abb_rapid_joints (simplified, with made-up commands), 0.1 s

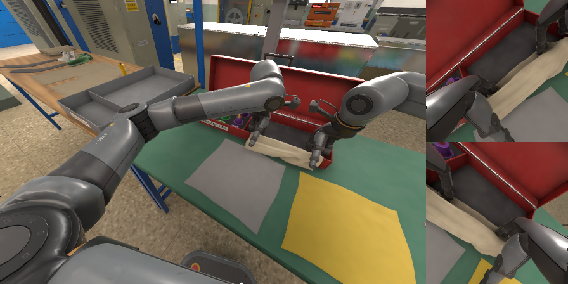R joints 86 86 -80 106 -86 79 -124, 488 -218 50, -40 13 -91, 87 -26 -42, 96, tips 16 -13 122, 29 102 125, 6 107 124, -13 40 67. L joints 75 33 -57 100 73 -98 61, 530 -40 50, -41 11 -91, -87 25 42, 96, tips 17 13 122, 29 -106 123, 6 -107 125, -13 -40 67. Torso joints 462. Base. Head 14 46. Camera 127 20 418, 68 17 -72, 25 -97 0
T_ROB_R: MoveAbsJ [86.2,85.9,-80.0,106.5,-85.7,79.1,-124.0], v10, fine, tool0;
T_ROB_R: g_MoveTo 96.0;
T_ROB_R: Set_thumb [16.4,-13.0,121.8];
T_ROB_R: Set_index [28.6,101.8,124.8];
T_ROB_R: Set_middle [5.6,107.2,124.3];
T_ROB_R: Set_ring [-13.1,40.1,66.5];
T_ROB_L: MoveAbsJ [75.5,32.6,-56.8,99.7,72.7,-97.9,61.1], v10, fine, tool0;
T_ROB_L: g_MoveTo 96.0;
T_ROB_L: Set_thumb [16.6,12.8,121.8];
T_ROB_L: Set_index [29.1,-106.3,123.4];
T_ROB_L: Set_middle [5.6,-107.3,124.6];
T_ROB_L: Set_ring [-13.1,-40.2,66.6];
Set_torso [461.8];
Set_base [0.0,0.0,0.0];
Set_head [14.3,45.7];

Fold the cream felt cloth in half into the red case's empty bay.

T_ROB_R: MoveAbsJ [86.1,85.6,-80.0,105.7,-85.5,79.0,-124.6], v40, fine, tool0;
T_ROB_R: Set_thumb [16.5,-13.1,121.9];
T_ROB_R: Set_index [29.6,105.9,123.1];
T_ROB_R: Set_middle [5.6,108.9,123.9];
T_ROB_R: Set_ring [-13.3,40.1,66.6];
T_ROB_L: MoveAbsJ [75.8,32.0,-57.0,98.3,73.0,-97.8,60.4], v60, fine, tool0;
T_ROB_L: Set_thumb [16.8,13.4,121.5];
T_ROB_L: Set_index [28.6,-106.3,123.4];
T_ROB_L: Set_middle [5.6,-109.9,124.4];
T_ROB_L: Set_ring [-13.3,-40.1,66.7];
Set_base [-0.1,0.0,0.0];
